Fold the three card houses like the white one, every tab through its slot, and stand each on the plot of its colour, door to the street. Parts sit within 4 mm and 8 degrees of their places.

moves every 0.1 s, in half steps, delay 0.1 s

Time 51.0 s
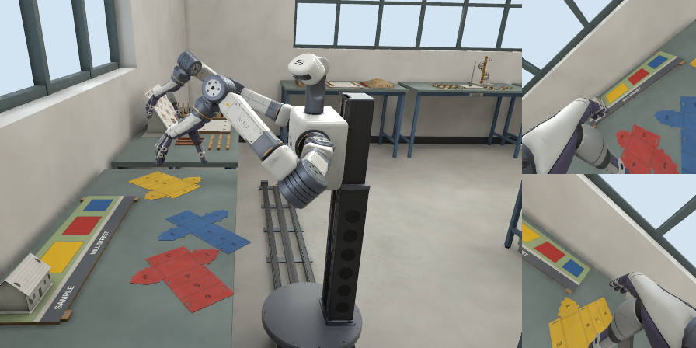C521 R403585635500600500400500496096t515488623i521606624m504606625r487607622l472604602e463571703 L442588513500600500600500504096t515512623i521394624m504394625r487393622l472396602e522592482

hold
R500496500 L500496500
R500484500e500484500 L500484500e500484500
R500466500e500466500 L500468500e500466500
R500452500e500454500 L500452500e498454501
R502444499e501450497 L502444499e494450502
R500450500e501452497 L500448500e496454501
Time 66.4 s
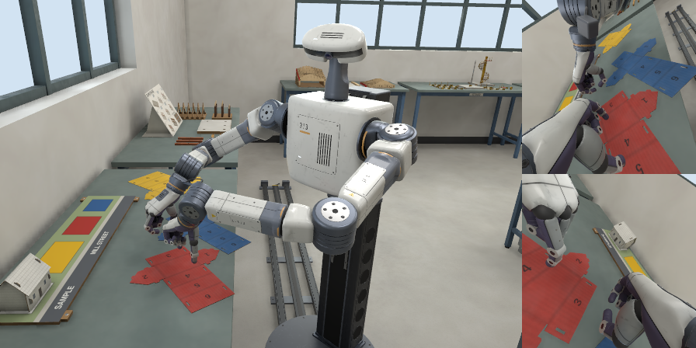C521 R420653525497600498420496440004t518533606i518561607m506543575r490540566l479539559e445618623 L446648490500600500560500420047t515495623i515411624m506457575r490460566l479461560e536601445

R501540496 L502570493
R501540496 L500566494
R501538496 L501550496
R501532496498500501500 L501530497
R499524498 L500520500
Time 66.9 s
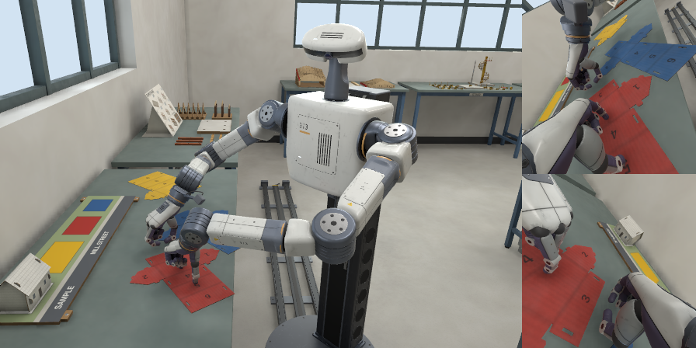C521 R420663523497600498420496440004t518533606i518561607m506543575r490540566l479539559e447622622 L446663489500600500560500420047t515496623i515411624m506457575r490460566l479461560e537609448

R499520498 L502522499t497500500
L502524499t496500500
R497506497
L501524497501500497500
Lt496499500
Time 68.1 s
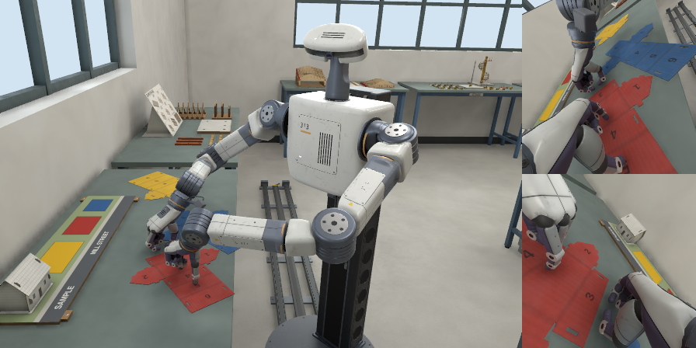C521 R420666523496600497420495440004t518533606i518561607m506543575r490540566l479539559e449624622 L446663489500600500561501420047t514496623i515411624m506457575r490460566l479461560e537609448

hold
Lt497498500
R499506496
R501514491
R504516488
R502512489 Lt497498500
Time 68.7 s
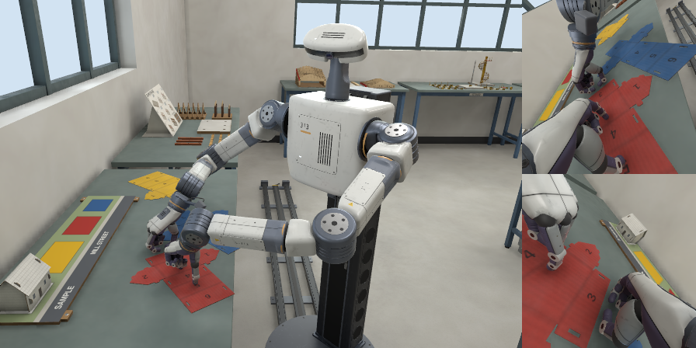C521 R421668522496600497420496440004t518533606i518561607m506543575r490540566l479539559e449625622 L446663489500600500561500420047t514496623i515411624m506457575r490460566l479461560e537609448

R501504491
R500504494
R500502494
R501498496
R500492494
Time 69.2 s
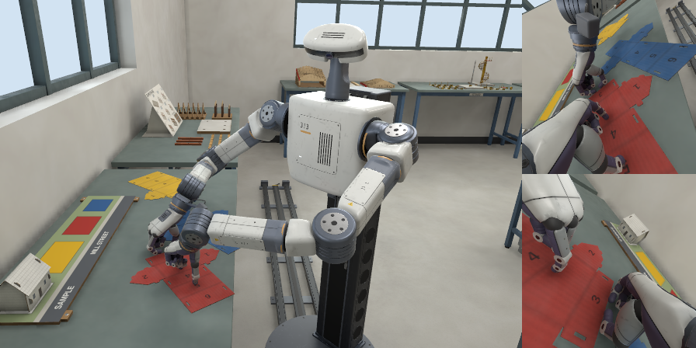C521 R422668521496600498420496440004t516533606i518561607m506543575r490540566l479539559e449626620 L446663489500600500561500420047t515496623i515411624m506457575r490460566l479461560e537609448

R502486493t502499501 Lt497498500
R503480490
R506478487
R509478484
R512476479t503499501i500500501 Lt497498500
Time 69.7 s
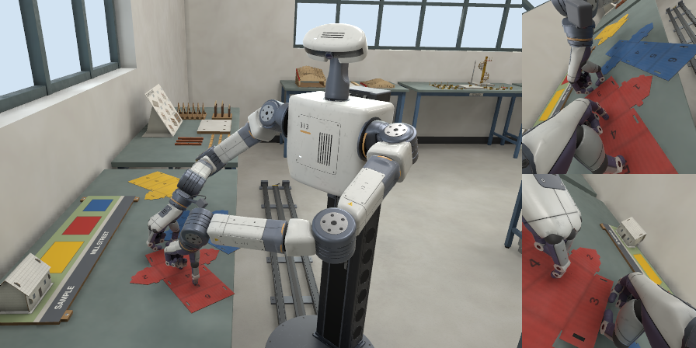C521 R422663520496600498420495440004t516533606i518561608m506543575r490540566l479539559e448626619 L446663489500600500561500420047t515496623i515411624m506457575r490460566l479461560e537609448

R515480476
R518484472i500501501
R520492472t504500500
R520498472 Li501497500
R518504472t504500501
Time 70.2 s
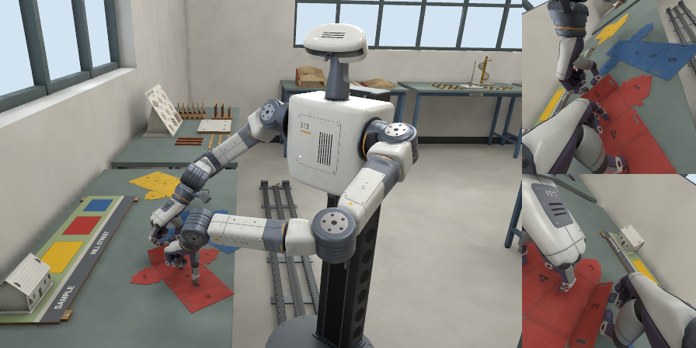C521 R426657515496600497420495440004t516533606i518561607m506543575r490540566l479539559e447627614 L446663489500600500561500421047t514496623i515411624m506457575r490460566l479461560e537609448

R516508473
R513512476
R512514479t503499502
R507510485 Lt497498501
R505502490e494498489 Lt497499501
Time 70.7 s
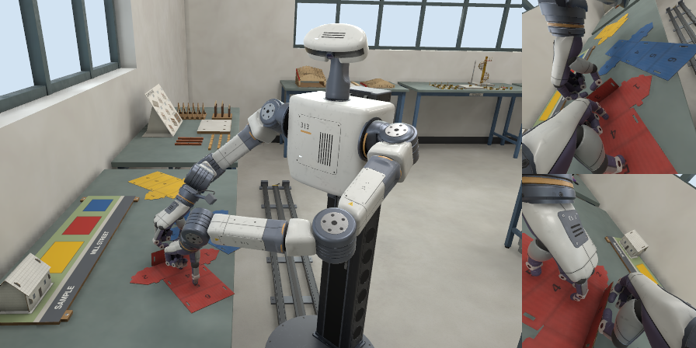C521 R430656509496600497420495440004t519533606i518561607m506543575r490540566l479539559e447630607 L446663489500600500561500421047t514496623i515410624m506457575r490460566l479461560e537609448

R507490495502490499500e490488501 L499520498
R515480499500474500500t500499501 L501516497
R525480504500464500500t499499500i500500499 L501508497
R533490514500462500500t498500499 L502498499e504492492
R536500519499460498500t498500499 L504492494
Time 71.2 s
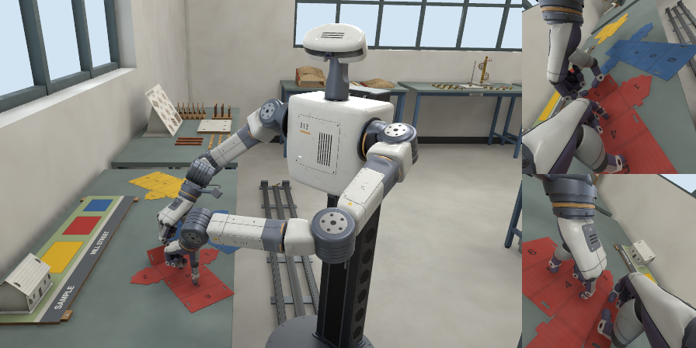C521 R435652509497600497432496426005t520532607i518561608m506543575r490540566l479539559e445627609 L446663489501600499560499420047t514495624i515409624m506457575r490460566l479461560e537609448

R538504523499460498500 L510492486t498500499i500501500
R538506523500460500500 L516496479t502501499i499502500
R540506522500460500500 L517500477
R537508521500460500500 L517500477
R537508521499460498500 L517502477t501501500
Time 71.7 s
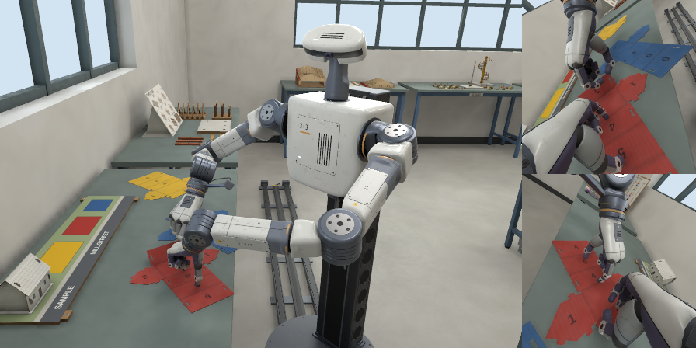C521 R444653514498600496459496409005t518532606i518561607m506543575r490540566l479539559e445620620 L449662485500600500560500420047t513495623i515410624m506457575r490460566l479461560e540608445

R537506521499460498500 L513506483t501500500
R537506521500462500500 L507514491t501500500
R537508521500462500500 L501520497
R537512521502460499500 L500522500
R535516520502460499500 L500524500t497500500
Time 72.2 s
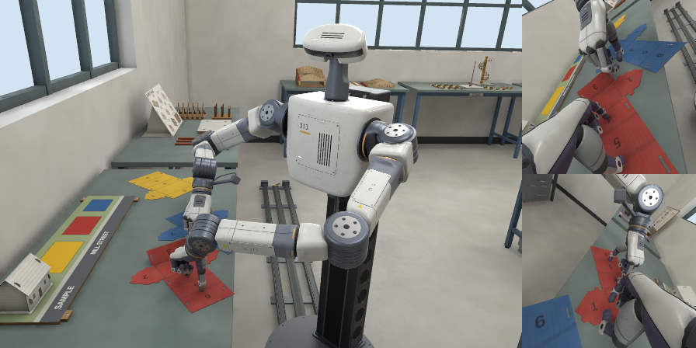C521 R455655521499600496497496400005t518532606i518561607m506543575r490540566l479539559e444613628 L452663482500600500560500420047t515496623i515411624m506457575r490460566l479461560e543609443

R533522516499460498500 Lt497499500
R529528511499462498500
R527532510499462498500
R522532507500460500500
R519534506502460499500
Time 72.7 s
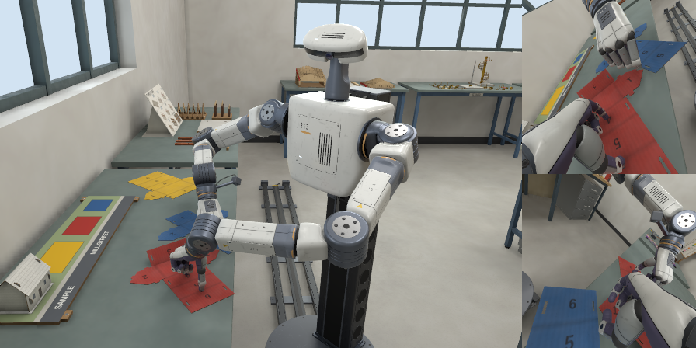C521 R464661525501600496532496405005t518532606i518561607m506543575r490540566l479539559e444610630 L451663482500600500560500420048t514497623i515411624m506457575r490460566l479461560e542609444

R516528503502460499500 Lt497498499
R511522500500460500500 Li501498500
R504514501500468500500 Lt498497499
Li501499501
L500524500t499497500
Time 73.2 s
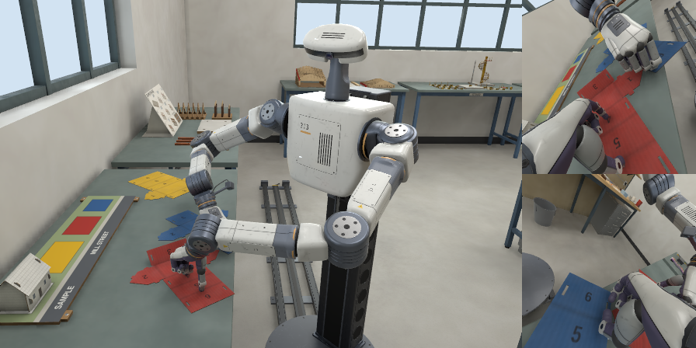C521 R467666525502600497560496420005t518532606i518561607m506543575r490540566l479539559e443613626 L452663482500600500560500420048t514496623i515410624m506457575r490460566l479461560e542609444

R497502499
Lt498497500
R495504498 Lt497497500
R489510493 Li500499500
R483516489
R481514488 Lt497498500
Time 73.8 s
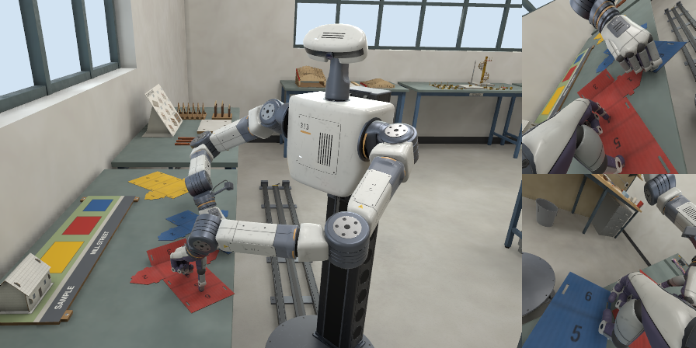C521 R467667525502600497560496420005t518532606i518561607m506543575r490540566l479539559e443613625 L452663482500600500560500420047t514496623i515411624m506457575r490460566l479461560e543609443

R481510488t499500501
R483508489 Lt498498500
R484508491t499500500i500499500
R487508492t499502499i500497499m500500497r500500498l500500498
R487506492t499505498i500495498r500500497l501500497 Li501499500
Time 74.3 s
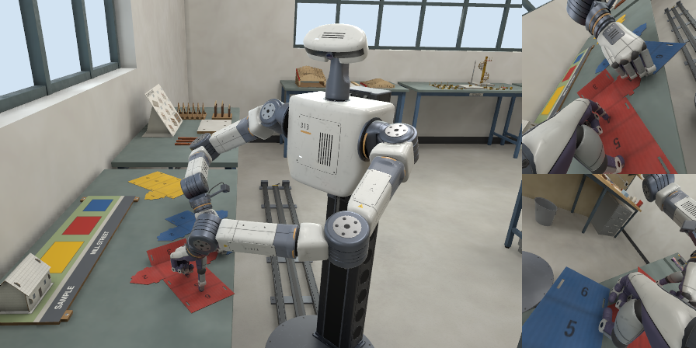C521 R464668523502600497560496420003t519534605i518561607m506543575r490540566l479539559e442615623 L452663482500600500560500420047t514496623i515411624m506457575r490460566l479461560e542609444

R489500493t499497503i500501501m500500501r500500501l500500501
R490490495t499496504m500500502r500500502l500500502
R492480496t499495503l500500502
R492472494
R488468491t500500499
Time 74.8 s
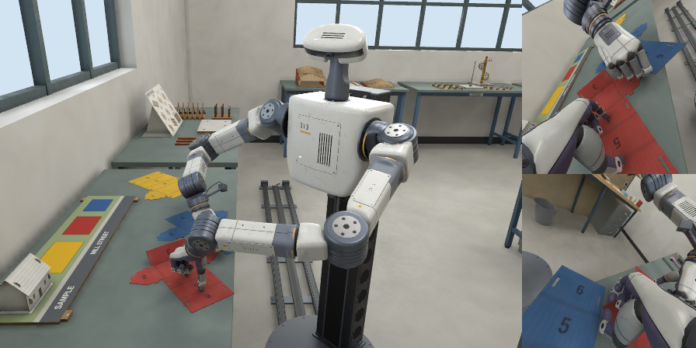C521 R462666522502600497560496420004t517533607i518561608m506543574r490540566l478539560e442614622 L451663482500600500561500420047t514496623i515411624m506457575r490460566l479461560e542609444

R485464488 Li502499501
R480462486
R474462482
R469464477 Lt497499500
R463470475
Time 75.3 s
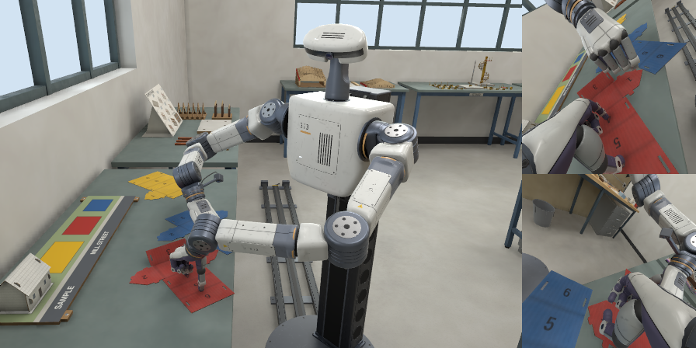C521 R459656519502600497560496420005t517533606i518561608m506543574r490540566l479539560e439612619 L451663482500600500561500421047t514496623i515411624m506457575r490460566l479461560e542609443

R460476472
R457480469
R454488466
R451496464
R451506464
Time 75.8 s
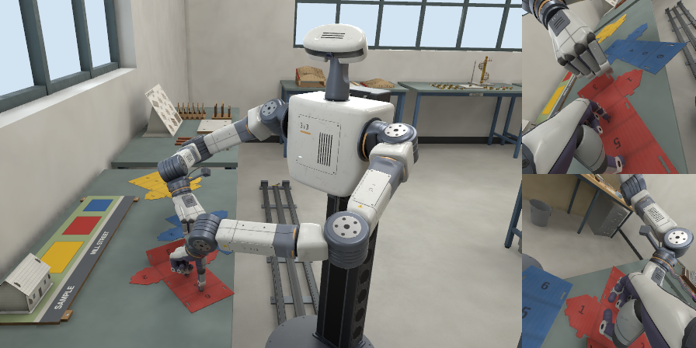C521 R449650512502600497560496420005t517533606i518561608m506543574r490540566l479539560e436612611 L451663482499600500561500421047t514496623i515411624m506457575r490460566l479461560e542609443

R454514466
R457520469 Li502499500
R462522471
R466526476 Lt497499501
R467532478
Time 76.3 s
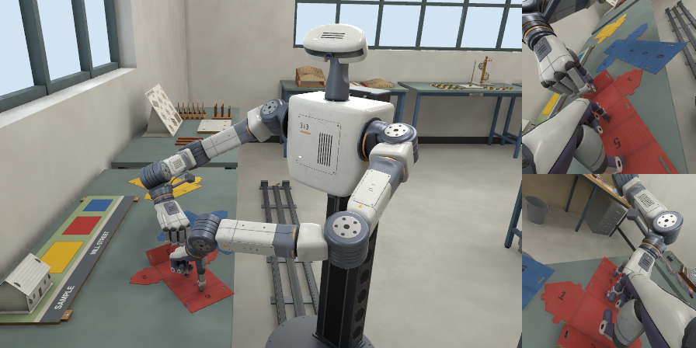C521 R439652504502600497560496420005t517533606i518561608m506543574r490540566l479539560e435615601 L451663482500600500561500421047t514496623i515411624m506457575r490460566l479461560e542609443

R454538467e499504460
R436540453 Lt498498500i501499500
R424526442
R418512438
R417502438 Lt498497500
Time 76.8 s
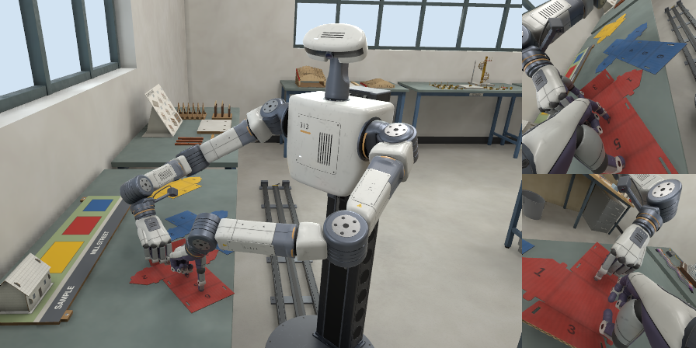C521 R425660494503600497560496420005t517533606i518561608m506543574r490540566l479539560e435616588 L451663482500600500561500420048t514497624i516411624m506457575r490460566l479461560e542609444

R419502440
R425508444 Li500499500
R436518451
R458530470 Lt498497500
R478536485 Lt498496501i500499501
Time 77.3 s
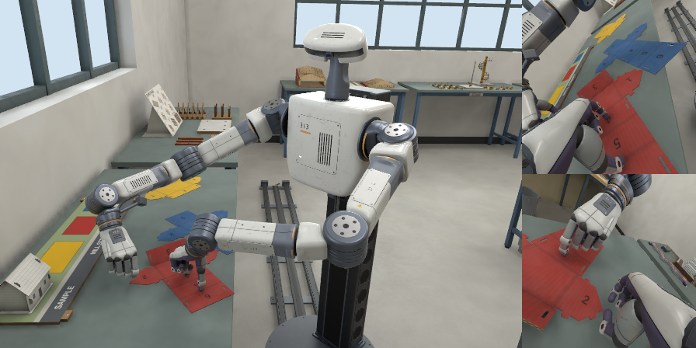C521 R407662480503600497560496420005t517533606i518561608m506543574r490540566l479539560e436609562 L451663482500600500560500420048t514496624i515410624m506457575r490460566l479461560e542609444

R490528497
hold
L501526497t498496500
Li500499500
hold
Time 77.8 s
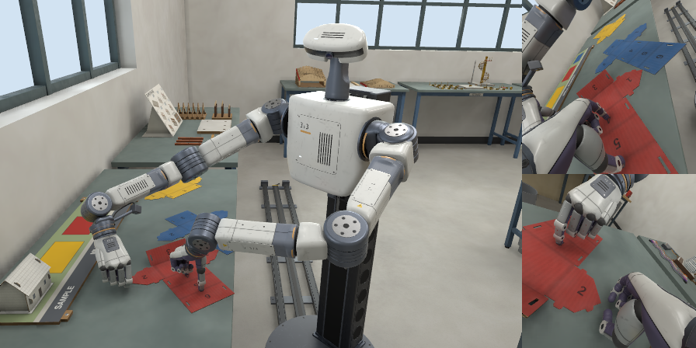C521 R404666478502600497560496420005t517533606i518561608m506543574r490540566l479539560e438607556 L451663482500600500560500420047t514496624i515411624m506457575r490460566l479461560e542609444

hold
R495506498
Lt498495500
hold
hold
R497482499
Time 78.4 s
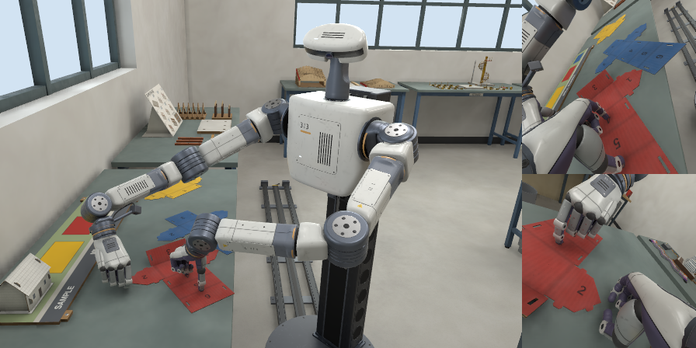C521 R404666478502600497560496420005t517533606i518561608m506543574r490540566l479539560e438607556 L451663482500600500560500420047t514496624i515410624m506457575r490460566l479461560e542609444

R498460501
R512442509 Lt498494500
R530440523e475506573 Lt499494500
R553460541e479518597
R568488554e488528604 Lt499493500i500501500
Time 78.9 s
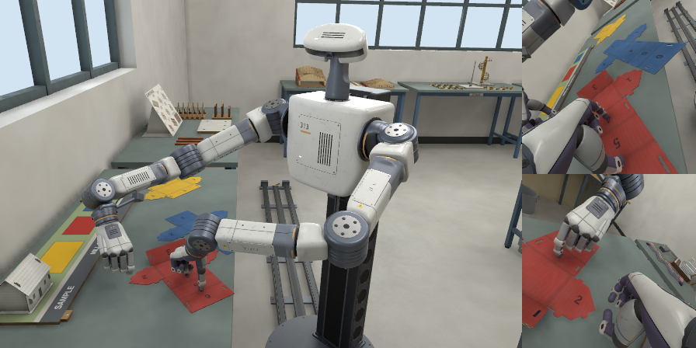C521 R406657479502600497560496420005t517533606i518561608m506543574r490540566l479539560e435607565 L451663482500600500560500420047t514496623i515410624m506457575r490460566l479461560e542609444

R576504560e498530601
R576504558e501522593
R578502557499498498500 Lt499492500
R578504557
R575504556
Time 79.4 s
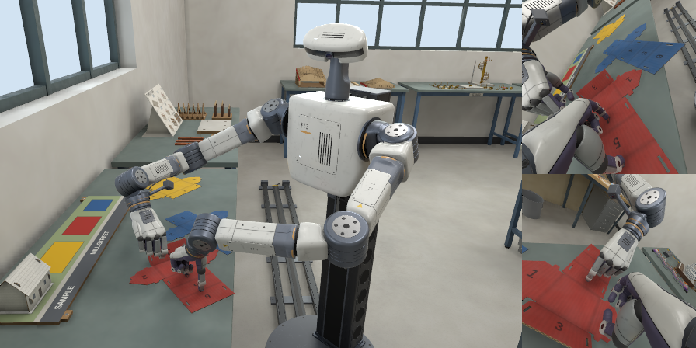C521 R427653495501600497560497420005t517533606i518561608m506543574r490540566l479539560e434613591 L452663482500600500560500420047t514495623i515410624m506457575r490460566l479461560e542609444

R575504556 Lt499491500i500502500
R576502558
R576502558
R576502558 Li500503501
R576504558 Lt499490500
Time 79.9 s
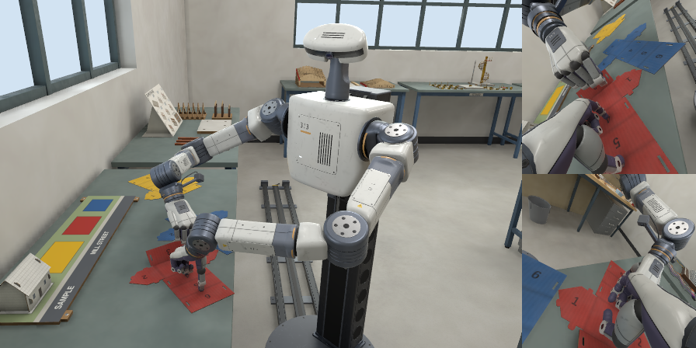C521 R447653511501600496560496420005t517533606i518561608m506543574r490540566l479539560e437613610 L452663482500600500560500420047t514495623i515410623m506457575r490460566l479461560e542609444

R573510557 Lt500490500
R567518552
R549540536 Lt500490500
R526560520501498497500 Li501504500
R506562506
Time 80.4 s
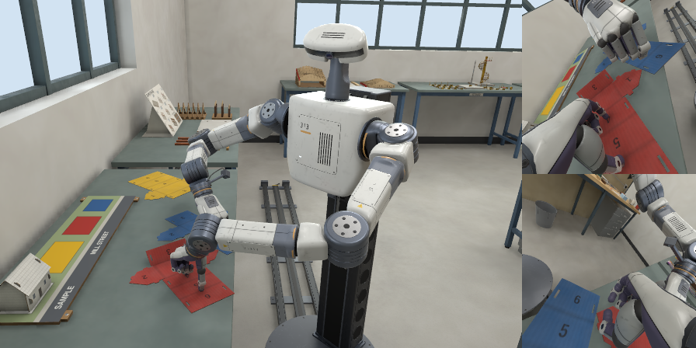C521 R465657525501600496560496420005t517533606i518561608m506543574r490540566l479539560e441610625 L452663482500600500560500420047t514495623i515410624m506457575r490460566l479461560e542609444

R497548499 Lt500489500
R497528497 Li500505501
R497512499
hold
Li500505501
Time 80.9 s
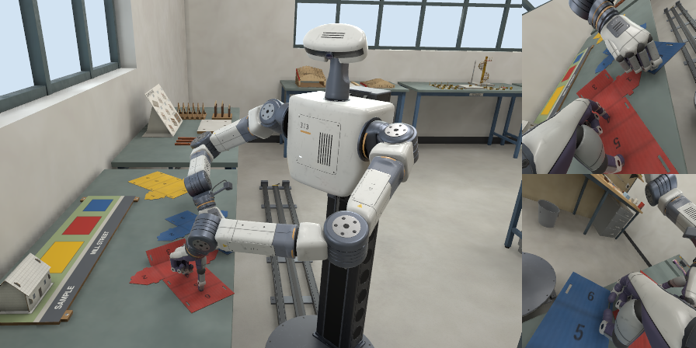C521 R467667526502600497561496421005t517533606i518561608m506543574r490540566l479539560e443614625 L451663482500600500560500420045t514494623i515410624m506457575r490460566l479461560e542609444

hold
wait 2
R497500497 Li500504500
R497498497
hold
hold
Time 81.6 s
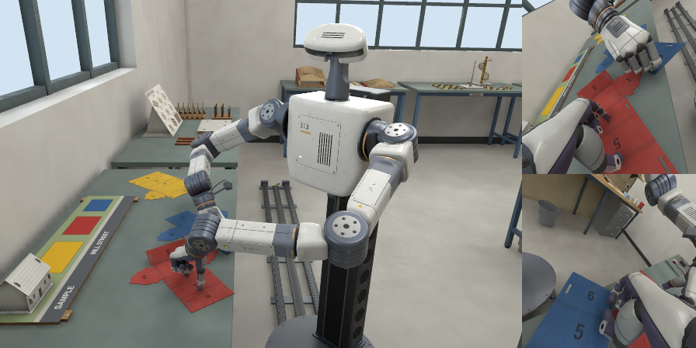C521 R467666526502600497561496421005t517533606i518561608m506543574r490540566l479539560e443614625 L451663482500600500560500420042t513491623i515411624m506457575r490460566l479461560e542609444

Lt500494500
hold
R492508496
R486514490
R480516486e496504489
R482510485 Li501504500
R483508487t500499501
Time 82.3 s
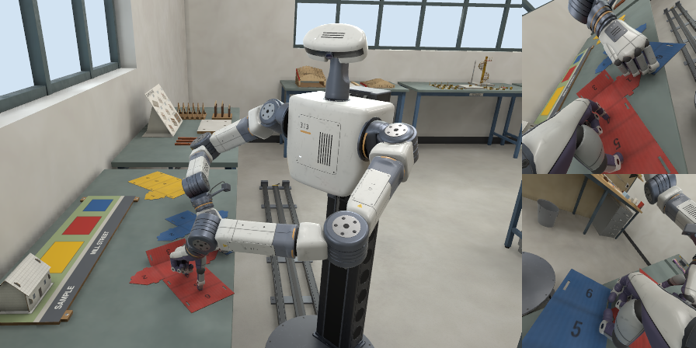C521 R465668524503600497561496421004t518533605i518561607m506543574r490540566l479539560e443614624 L451663482500600500560500420042t513491623i515411624m506457575r490460566l479461560e542609444

R486508490i499500501
R485508493t499499502
R487508492t499498502
R489504493
R489498493t498497503
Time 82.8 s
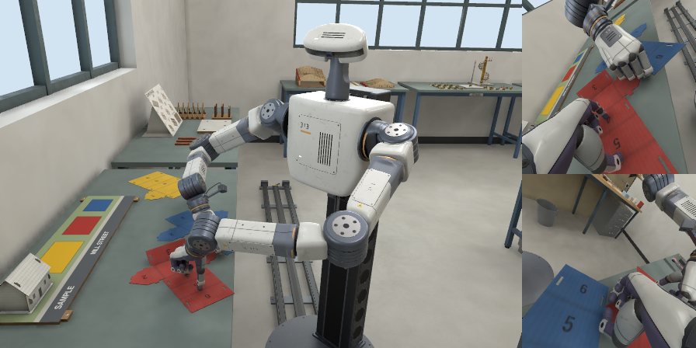C521 R463668522503600497561496421003t518534605i518561608m506543574r490540566l479539560e442615622 L451663482500600500560500420042t513491623i515411624m506457575r490460566l479461560e542609444

R487488494
R489478493 Lt500495501
R491470493t500500499
R488466491t501501499
R483462487t501501499 Li501504501
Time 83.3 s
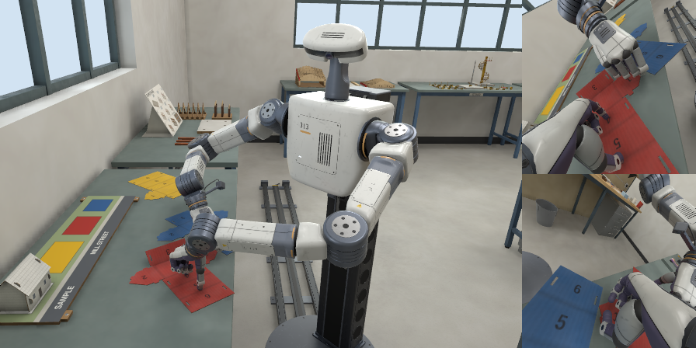C521 R461663521502600497561496421006t517532608i518561608m506543574r490540566l479539560e441614621 L451663482500600499560500420042t514491623i515411624m506457575r490460566l479461560e542609444

R477462483
R473464478 Lt500496500
R468466475 Lt499496500
R463472473
R458478470 Lt499497500
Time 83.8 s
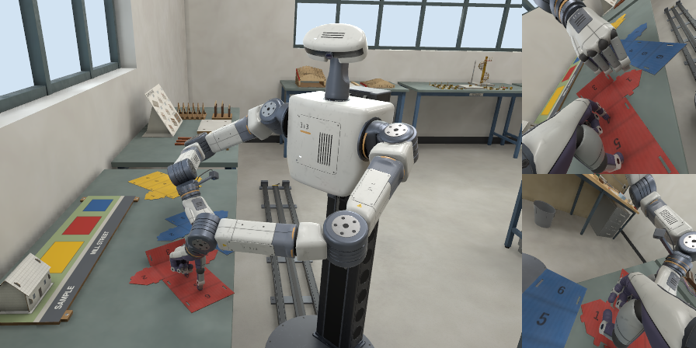C521 R456654517502600497561496421005t518532607i518561608m506543574r490540566l479539560e438612617 L451663482500600500560500420042t514491624i515411624m506457575r490460566l479461560e542609444

R456486467
R453492464
R452500462 Lt499497500
R453508464
R456516467
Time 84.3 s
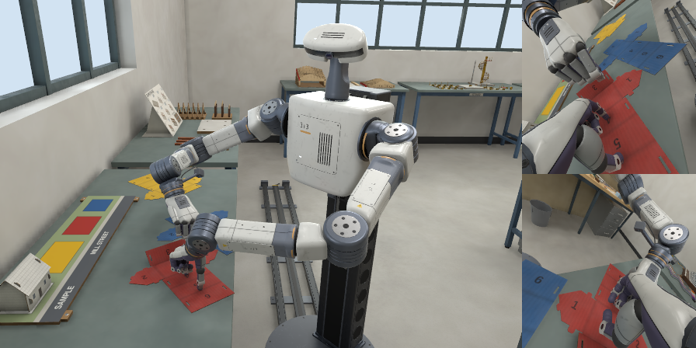C521 R445650509503600497561496421005t518532607i518561608m506543574r490540566l479539560e436613607 L451663482500600500560500420042t514491623i515411624m506457575r490460566l479461560e542609444

R460520470 Lt499498500
R465526474 Li500503500
R469530477
R462534471
R445538458
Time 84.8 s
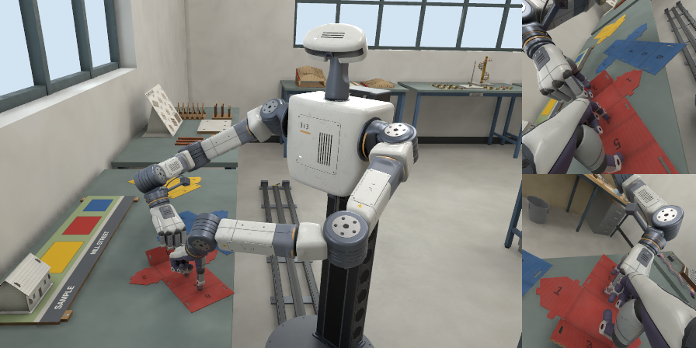C521 R436655502503600497561496421005t518532607i518561608m506543574r490540566l479539560e435615599 L451663482500600500560500420043t514492623i515411624m506457575r490460566l479461560e542609444

R430534446 Lt499497501
R421520439 Li501502501
R418506438
R416500437
R419504440 Lt499498500
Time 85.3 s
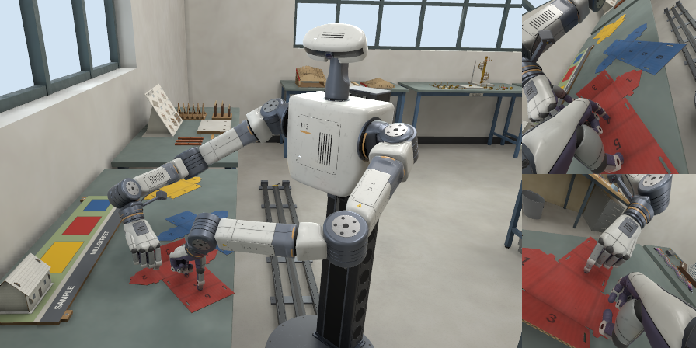C521 R419660489503600497561496421005t518532607i518561608m506543574r490540566l479539560e435615580 L451663482500600500560500420042t513492624i515411624m506457575r490460566l479461560e542609444

R427514445
R447526459 Lt499499500
R471534478 Li501501500
R487532492
R492520496
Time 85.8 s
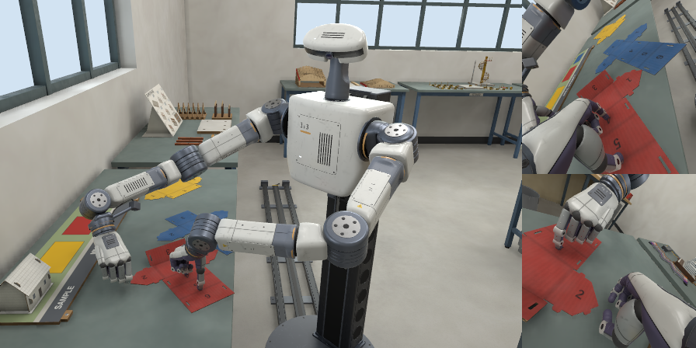C521 R405664478503600497561496421005t518533607i518561608m506543574r490540566l479539560e438606555 L451663482500600500560500420042t514491623i515411624m506457575r490460566l479461560e542609444

Lt499500500
hold
hold
hold
hold
R497504499
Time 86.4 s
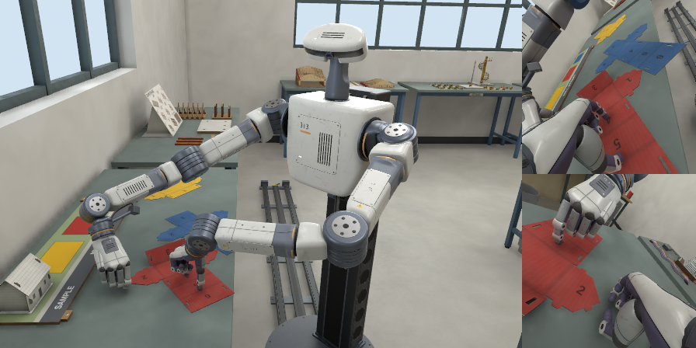C521 R404666477502600497561496421005t518533607i518561608m506543574r490540566l479539560e439606553 L451663482500600500560500420043t514492623i515411624m506457575r490460566l479461560e542609444

hold
Li501500501
hold
Lt499499501i501500500
Li501500500
R497500499 L503526497499500498500
R497482499 Lt499500501
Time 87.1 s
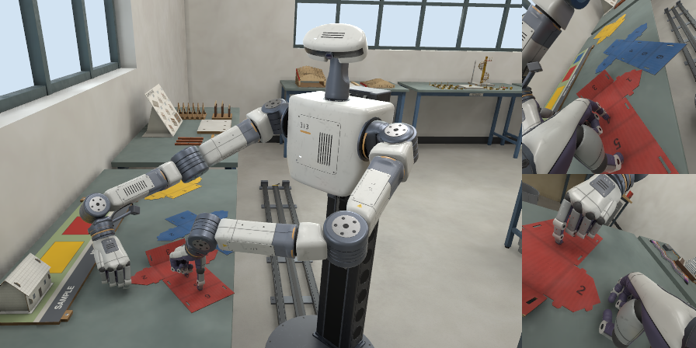C521 R404666478502600497561496421005t518533607i518561608m506543574r490540566l479539560e439606553 L451663482500600500560500420043t514492623i515411624m506457575r490460566l479461560e542609444

R500462500
R512442509e477498555
R530440523e474508581 Lt498501500
R553462543e479524601 Lt498502500
R570486554e490534608
